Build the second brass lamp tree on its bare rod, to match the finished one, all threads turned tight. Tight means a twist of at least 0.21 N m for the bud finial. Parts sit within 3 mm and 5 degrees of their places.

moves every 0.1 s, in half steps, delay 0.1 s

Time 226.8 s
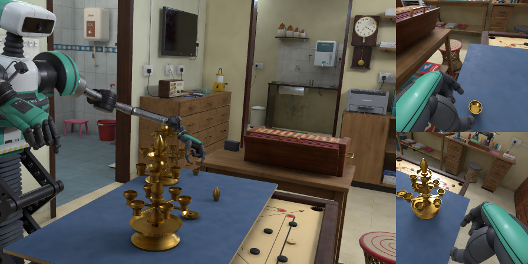C512 R408564489513593534593500464028t515517624i515577626m506543574r490540566l479539559e308567481 L502624695509582443401500484030t515484624i516422625m507456574r490460566l478461560e394562705

hold
L501512484500504500500i500501500
L503526468500508500500t500495500i500505500m500500499r500500499l501500499
L504532464500510500500t500498500i500502500m500501500r500499500l501500500
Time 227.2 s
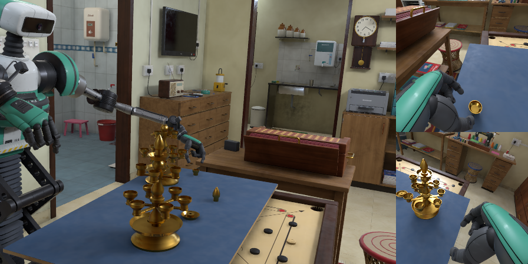C512 R408564489513593533593500464028t515517624i515577626m506543574r490540566l479539559e308567481 L502625695508582443401500485030t515484624i516422625m507456574r490460566l478461560e395563704

L505528475500510500500t500498500i500502500
L503524484t500493499i500506499m500500499r500500499l500499499
L500520490500504500500t499496500i499505500m499500500r500500501l500499500
L499510496r500500501
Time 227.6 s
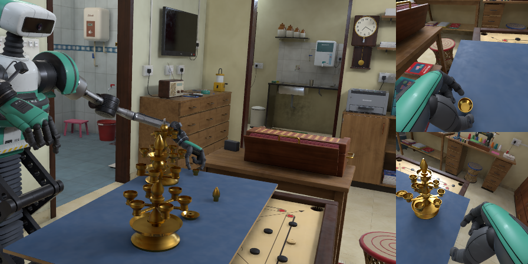C512 R408564489513593533593500463028t515517624i515577626m506543574r490540566l479539559e308567481 L503631689504582443400499492024t515480624i516426625m507457574r490460566l479461559e398567699

L500504500t500498501i500503501m500500501r500500501l500500501
Lt500497500i500505500
L500502500t500496500i500506500
Lt500495500i500501500
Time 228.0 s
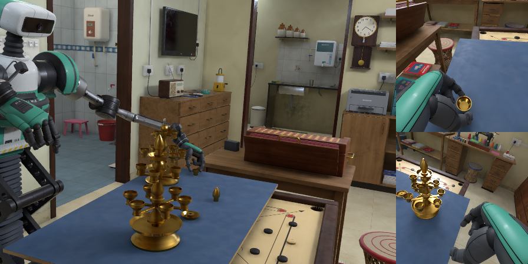C512 R408564489513593533593500463028t515517624i515577626m506543574r490540566l479539559e308567481 L503633688504582443400500492017t515476624i515431626m506457574r490460566l479461560e399568698

Lt500501500i500502499
Lt500495499i501508498m500500499r500500499l500500499
Lt501490497i502514496m500500497r500500497l500500497
Lt501485496i502515496l501500497
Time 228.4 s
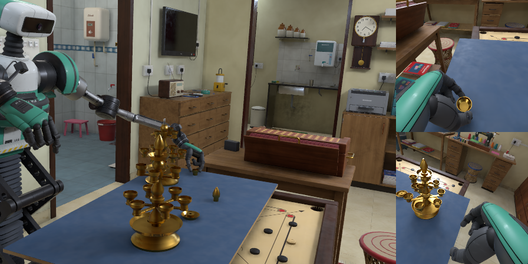C512 R408564489513593533593500463028t515517624i515577626m506543574r490540566l479539559e308567481 L502633688504582443400500492016t515475624i515433625m506457574r490460566l479461560e399568698

Lm500500497r500500497
Lm500500497r500500497l501499498
L500492500m500500497l501500498
L500480500m500500497r500500497l500500498
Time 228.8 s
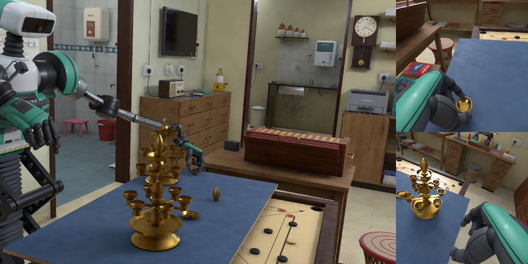C512 R408564489513593534593500463028t515517624i515577626m506543574r490540566l479539559e308567481 L503633688504582443400500492014t515474624i515435625m507456570r490460563l479460557e399568698

L500466502m500500497r500500497l500500498
L498456502e488470526
L496442501m500500497r500499497l500499498e485460534
L492426500e480448539
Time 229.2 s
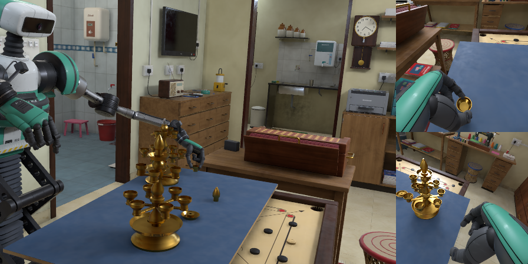C512 R408564489513593534593500464028t515517624i515577626m506543574r490540566l479539559e308567481 L503627688504582443400500492014t515474624i515435625m507456567r490460559l479460554e397565701

L486408499500502500500e476436544
L480394498m500499498r500499498l500499498e472416547
L476402497498504500500
L478422495498504500500e480436526
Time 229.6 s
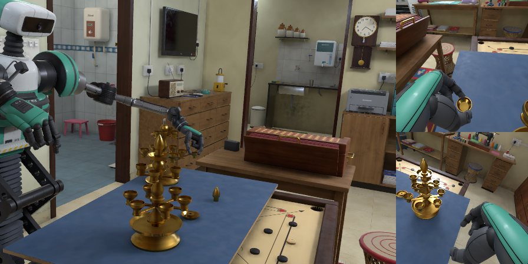C512 R408564489513593534593500464028t515517624i515577626m506543574r490540566l479539559e308567481 L500610688504582443400500492014t515474624i515435625m507456564r490459557l479459552e392552710

L479440493r499498499e476472517
L479446493500504502500e473506511
L469434493
L457414493498504500500
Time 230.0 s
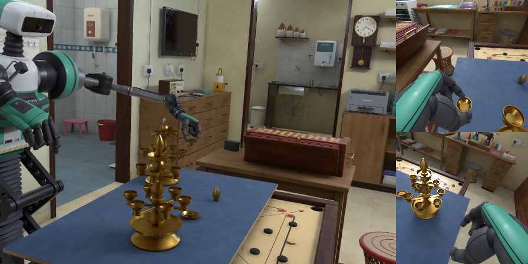C512 R408565489513593534593500463028t515517624i515577626m506543574r490540566l479539559e308567481 L496597687503582443400500495014t515474624i515435625m507455563r490457556l478458551e387544715

L440406491500504500500
L433408490500506500500
L423418486
L415430484498506502500
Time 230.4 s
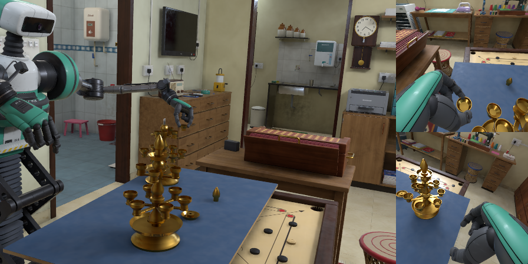C512 R408564489513593534593500464028t515517624i515577626m506543574r490540566l479539559e308567481 L485579685502582443400500497014t515474624i515435625m507455563r490457556l478458551e376552716

L404452480
L397476476500506502500e424542490
L406508472e423536488
L427534468
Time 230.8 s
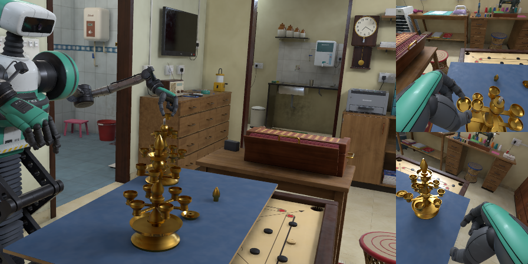C512 R408564489513593534593500464028t515517624i515577626m506543574r490540566l479539559e308567481 L466569681501582443400500499014t515474624i515435625m507455563r490457556l478458551e363560715

L453548470498504502500
L477546475
L491532484
L498516491
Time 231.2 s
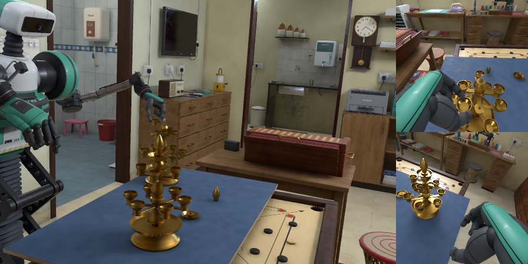C512 R408564489513593534593500464028t515517624i515577626m506543574r490540566l479539559e308567481 L456576675499582443400500501014t515474624i515435625m507455563r490457556l478458551e352566712

hold
hold
L500498498
L501500486
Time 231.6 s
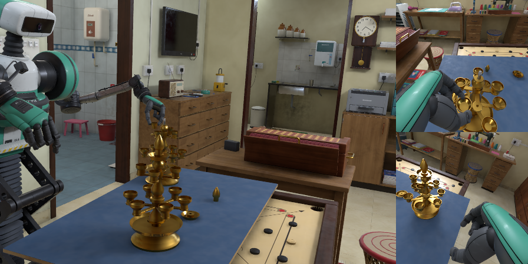C512 R408564489513593533593500464028t515517624i515577626m506543574r490540566l479539559e308567481 L455579674499582443400500501014t515474624i515435625m507455563r490457556l478458551e352566712

L502502470502500500500
L502502462504500501500
L502502464
L502504472502500500500
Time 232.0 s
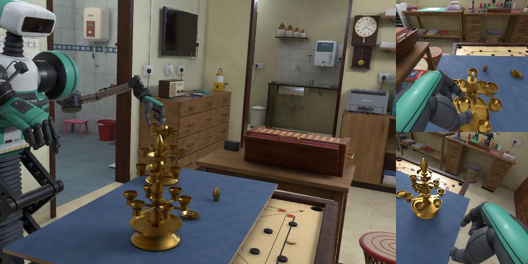C512 R408564489513593533593500463028t515517624i515577626m506543574r490540566l479539559e308567481 L456579668498583444400499502014t515474624i515435625m507455563r490457556l478458551e353566712

L502506480
L500506490
L501508496
L500510500
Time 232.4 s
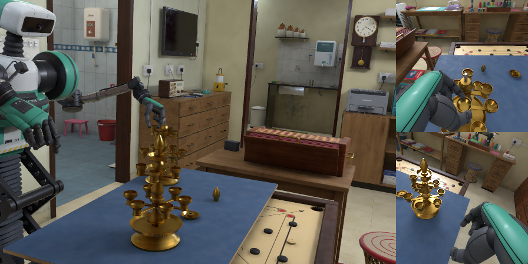C512 R408564489513593533593500464028t515517624i515577626m506543574r490540566l479539559e308567481 L456580665498583444400499502014t515474624i515435625m507455563r490457556l478458551e354565712

L500510500
L500510500
L500508500
L500506500
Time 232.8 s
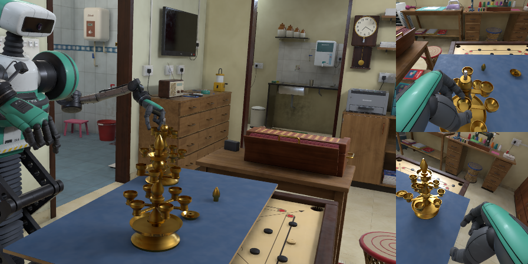C512 R408564489513593533593500464028t515517624i515577626m506543574r490540566l479539559e308567481 L456583665498583444400499502014t515474624i515435625m507455563r490457556l478458551e353566712

hold
hold
hold
L500500500t501493499i501507499
L500500502t499500500i500500501
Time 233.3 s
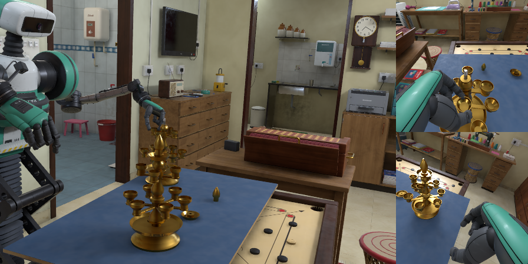C512 R408564489513593533593500464028t515517624i515577626m506543574r490540566l479539559e308567481 L456583665498583444400499501014t515474624i515435625m507455563r490457556l478458551e353566712

Lt500501500i500499500
L500496502t500502500i500499500
L496476509t500502500i500498499
L490458520504500499500t500498500i500502500
L467456540513496499500t500504500i500496500m500500501e475492501
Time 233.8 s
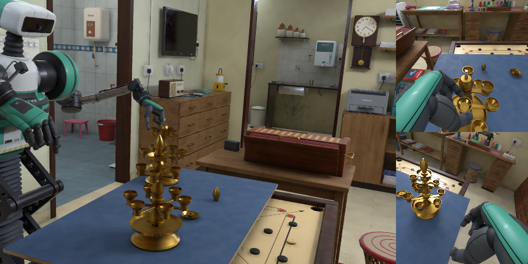C512 R408564489513593534593500463028t515517624i515577626m506543574r490540566l479539559e308567481 L456581666498583444400499502018t515476624i515432626m507455563r490457556l478458551e353566712

L444472554520492500500t500507500i500492500m500501505r500501502l500501501e448496493
L427502556524490501500i500491500m500500506r500502506l501502505e424504482
L423530553526490501500m500500506r500502504l500502504
L429546544520492500500m500500506r500502507l501502504
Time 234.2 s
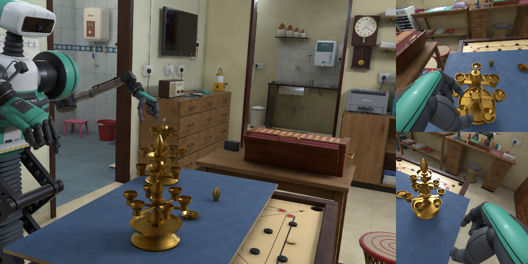C512 R408564489513593533593500464028t515517624i515577626m506543574r490540566l479539559e308566481 L446576675501589455400500497026t515482624i515426625m507456567r490458558l478459552e344566710

L444544533512496501500m500501505r500501505l501502503
L467528520506500501500l501501503
Lr500500502
hold
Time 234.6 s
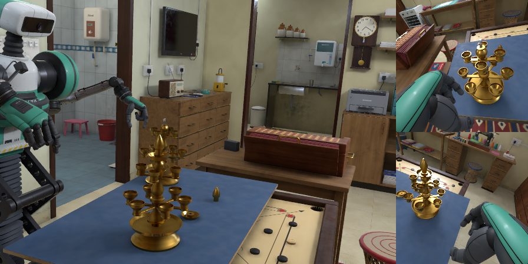C512 R408564489513593534593500464028t515517624i515577626m506543574r490540566l479539559e308567481 L435584683503593464400500493028t515483624i515424626m507457573r490460565l479462557e330568703

L500500500r500500501l500499501
hold
B501503500
Ll500500501 B503511500
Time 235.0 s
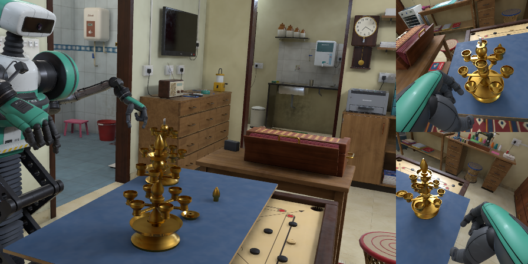C512 R408564489513593533593500464028t515517624i515577626m506543574r490540566l479539559e308567481 L435585683502593464400500493028t515483624i515424626m507457574r490460566l479461559e329568704

B506524500
B509537500
B512549501
B515557501
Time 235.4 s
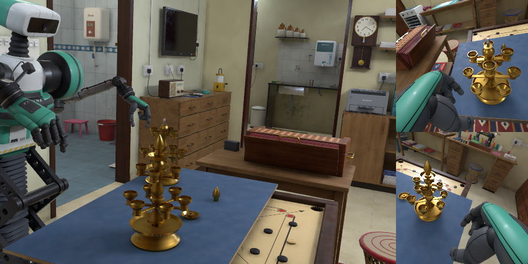C512 R412565495514593534593500463028t515517624i515577626m506543574r490540566l479539559e313567488 L439584689502594465400500493028t515483624i515424626m507457574r490460566l478461559e335568711

B516563501
B517565500
B517565500
B516561500
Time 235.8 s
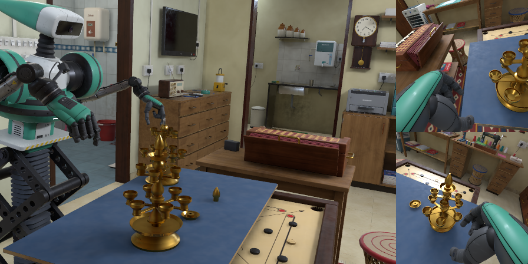C512 R428565517513593534593500464028t515517624i515577626m506543574r490540566l479539559e328567509 L454585711502593464400500493028t515483624i515424626m507457574r490460566l478461560e349568731

B514555501
B511546501
B509535500
B505521500
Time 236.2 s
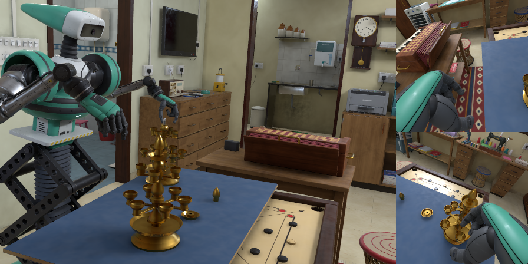C512 R442564536513593533593500464028t515517624i515577626m506543574r490540566l479539559e341567528 L468585731502593464400499493028t515483624i515424626m507457574r490460566l478461560e362568750

hold
hold
hold
hold
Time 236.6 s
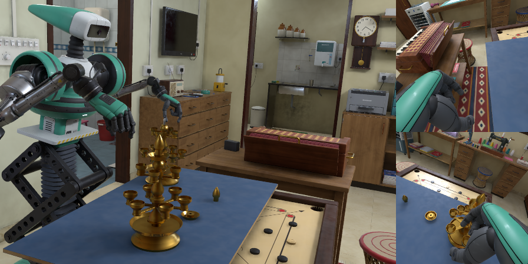C512 R445564540513593533593500464028t515517624i515577626m506543574r490540566l479539559e345567532 L471585735502593464400500493028t515483624i515424626m507457574r490460566l478461560e365568755

hold
hold
hold
hold
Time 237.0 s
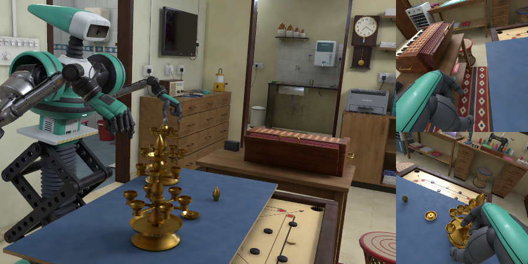C512 R445564541513593533593500464028t515517624i515577626m506543574r490540566l479539559e345567532 L471585735502593464400500493028t515483624i515424626m507457574r490460566l478461560e365568755

R513502525t500496500i500503500
R530504553500502500500t500490500i500509500
R547510577500512500500t500485500i500514500
R558520584500520500500t500486500i500513500
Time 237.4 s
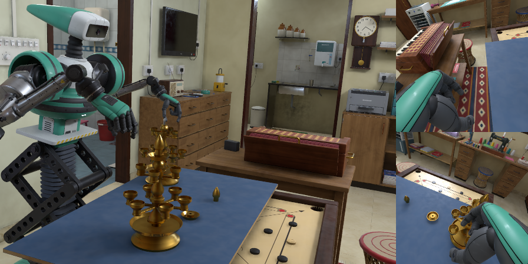C512 R447565545513593534593500464033t515513624i515580626m506543574r490540566l479539559e346566531 L470584735502593464400500493028t515483624i515424626m507457574r490460566l478461560e365568755

R566536584500526500500e574520506
R572550575500530500500
R575566559500534498500t500499500
R573578540500538498500
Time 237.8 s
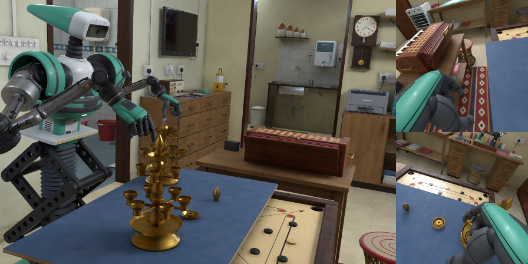C512 R460572561518593531586501449053t515500624i515593626m506543574r490540566l479539559e360568532 L470585735502593464400500493028t515483624i515424626m507457574r490460566l478461560e365568755

R569590521500538498500
R566596508500538500500
R562602497500538500500
R561602492500538500500
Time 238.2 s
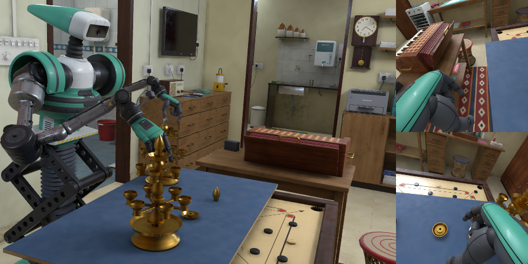C512 R474589566525593526570501429053t515500624i515593626m506543574r490540566l479539559e372578541 L470585735502593464400500493028t515483624i515424626m507457574r490460566l478461560e365568755

R559604490498536500500
R557604492498534500500
R550596494500528500500e535522546
R544586497500522498500e533514540
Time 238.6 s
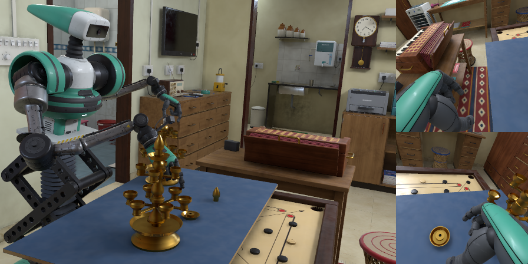C512 R487610564530594518551500414053t515500624i515593626m506543574r490540566l479539559e380585551 L470585735502593464400500493028t515483624i515424626m507457574r490460566l478461560e365568755

R533568497498514498500
R522554501498508500500
R510530500
hold
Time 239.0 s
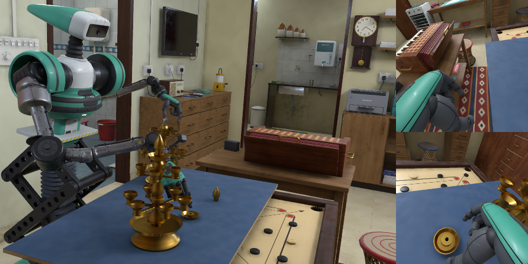C512 R494624564532593515541500409053t515500624i515593626m506543574r490540566l479539559e386587558 L470585735502593464400500493028t515483624i515424626m507457574r490460566l478461560e365568755

hold
hold
R500500500
R505510503t500504500i500497500
R515528507500502500500t500505500r500500499
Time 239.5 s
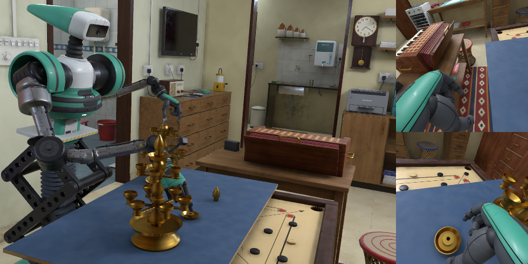C512 R494626564533593514541500409053t515500624i515593626m506543574r490540566l479539559e386588558 L470585735502593464400500493028t515483624i515424626m507457574r490460566l478461560e365568755

R520540510500504500500t500502500i500499500r499500500
R516540510500506500500t500502500i500499500
R511532506t500506500i501494500m500500499r500500499l500500499
R507524504t500505500i500496500m500500501r501500500l500499500
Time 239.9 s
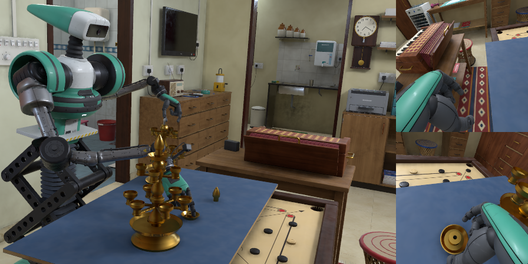C512 R498632566533594514539500408049t515503624i515591626m506543574r490540566l479539560e389589562 L470585735502593464400500493028t515483624i515424626m507457574r490460566l478461560e365568755

R504516501t500505500i500496500
R502508500t500504500i500496500
Rt500504500r499500500
Rt500504500i500496500
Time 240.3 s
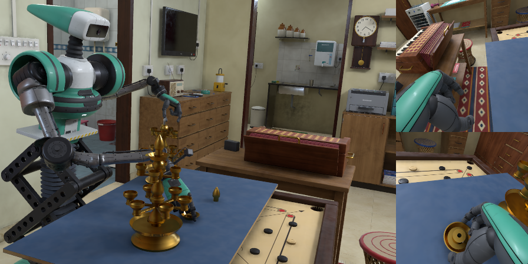C512 R499636566533593513538500407040t515509624i515585626m506543575r491540566l479539560e390589564 L470585735502593464400500493028t515483624i515424626m507457574r490460566l478461560e365568755

R500500500t500501500i500498500
Rt500506500i500494500m500500498r500501498l500501499
Rt501510499i501489499m500500497r500500497l501500497
R500500500t501511499m500500497
Rt501512499i501488499m500500497r500500497l501500497
Rt501513499m500500497r500500497
Rm500500497l501500497
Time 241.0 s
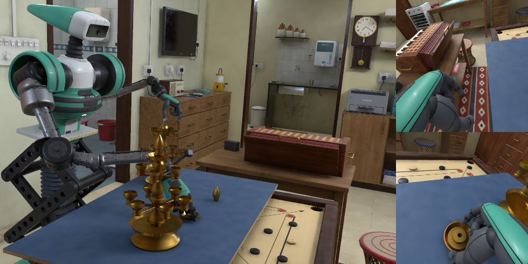C512 R499637566533593513538500407036t515511624i515582625m506543571r490540562l479539556e390589564 L470585735502593464400500493028t515483624i515424626m507457574r490460566l478461560e365568755

Rm500500497r500500497l500500498
hold
Rm500500497r500501497l500501498
R500498502
Rm500500497r500501498l500501498
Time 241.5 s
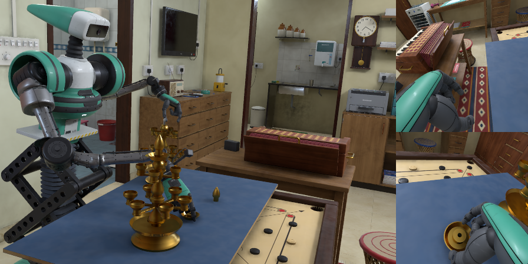C512 R499637566533593513538500407036t515511624i515582625m506544566r490540558l479540553e390589564 L470585735502593464400500493028t515483624i515424626m507457574r490460566l478461560e365568755

hold
hold
R500486502m500501498r500501499l500501499
R499474504
R496460511500498500500
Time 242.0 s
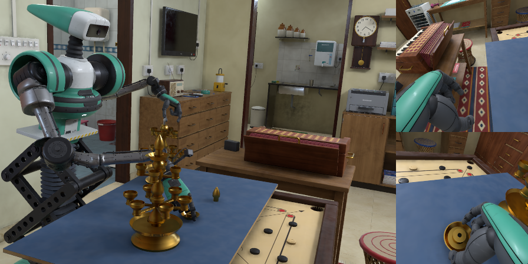C512 R499636567533594513538500407036t515511624i515582625m507544564r490541557l478541551e390589564 L470585735502593464400500493028t515483624i515424626m507457574r490460566l478461560e365568755

R492452519500494500500m500501500r499502499l500501500e497494485
R487438534500486500500e494492480
R484428546500476500500e492492478
R481422559500466500500e490492478
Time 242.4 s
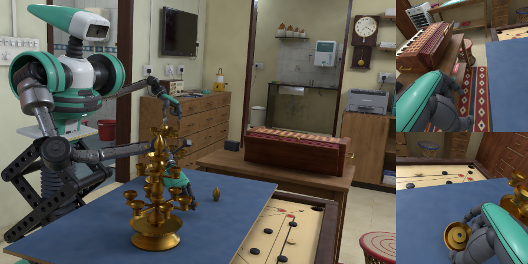C512 R497626570533593515542500409037t515511624i515582625m506545563r490543556l478542551e389588562 L470585735502593464400500493028t515483624i515424626m507457574r490460566l478461560e365568755

R479424563500460500500
R478428565500458500500
R479436563500458500500
R480440563502458500500
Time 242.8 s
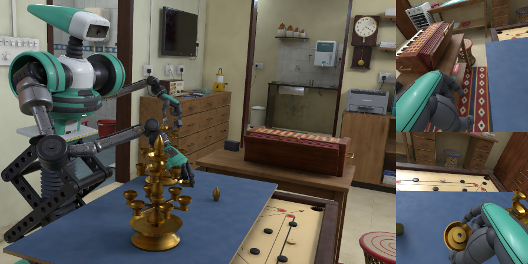C512 R493611583528593522563499423037t515511624i515582625m506545563r490543556l478542551e388586557 L470585735502593464400500493028t515483624i515424626m507457574r490460566l478461560e365568755

R481442561502458500500
R481444559500458500500
R481446559500460500500
R481448559500460500500e518480492
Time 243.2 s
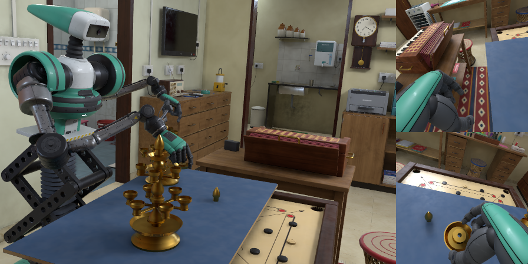C512 R489600596520593529583500444037t515511624i515582625m506545563r490543556l478542551e389584555 L470585735502593464400500493028t515483624i515424626m507457574r490460566l478461560e365568755

R481448559500460500500
R479450559500458500500
R479450561502458500500
R481448561502458500500
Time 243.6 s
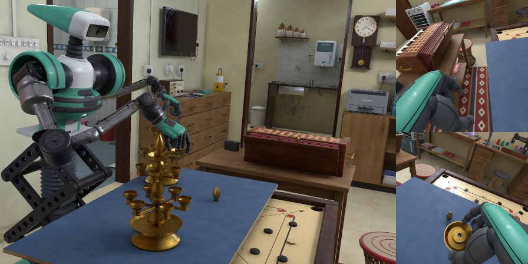C512 R485590608511594533595500469037t515511624i515582625m506545563r490543556l478542551e393581554 L470585735502593464400500493028t515483624i515424626m507457574r490460566l478461560e365568755

R480448563500460500500
R480446567500460500500
R479446571500460500500
R475444579500460500500
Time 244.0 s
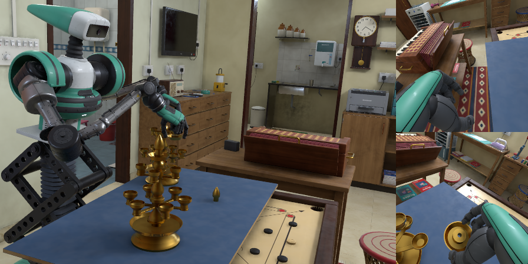C512 R481579621501593536600499497037t515511624i515582625m506545563r490543556l478542551e399577556 L470585735502593464400500493028t515483624i515424626m507457574r490460566l478461560e365568755

R474444582500460500500
R472448582500464500500
R476458577500470500500e542466525
R478474565502482500500e533462509
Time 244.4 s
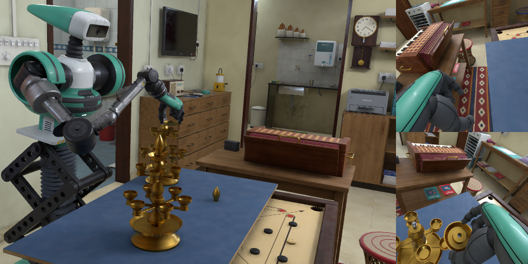C512 R475569637492594534597500524037t515511624i515582625m506545563r490543556l478542551e409572563 L470585735502593464400500493028t515483624i515424626m507457574r490460566l478461560e365568755

R484488548502492500500e523466499
R491496525e511482496
hold
hold
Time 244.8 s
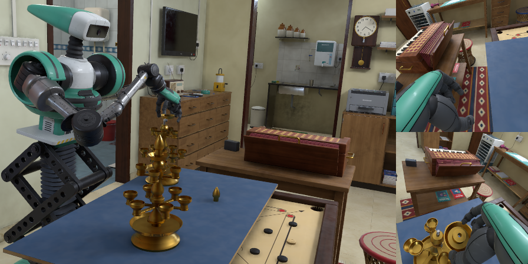C512 R472565648489593534594500533037t515511624i515582625m506545563r490543556l478542551e414566564 L470585735502593464400500493028t515483624i515424626m507457574r490460566l478461560e365568755

hold
hold
R492500517500500502500
R486500536
R484500546500500502500
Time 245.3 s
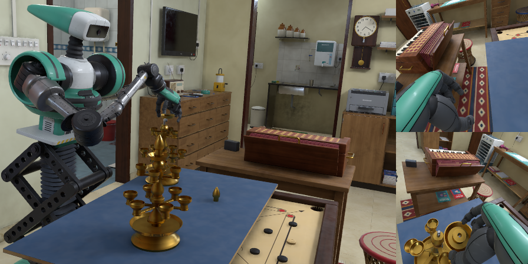C512 R471565649488593534595500533037t515511624i515582625m506545563r490543556l478542551e414566564 L470585735502593464400500493028t515483624i515424626m507457574r490460566l478461560e365568755

R485502542
R488506530
R492508521
R496506511
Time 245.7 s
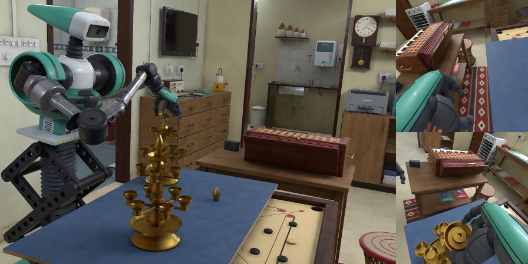C512 R469566657487593534595501533037t515511624i515582625m506545563r490543556l478542551e416566569 L470585735502593464400500493028t515483624i515424626m507457574r490460566l478461560e365568755

hold
hold
hold
R498500498
R498506498
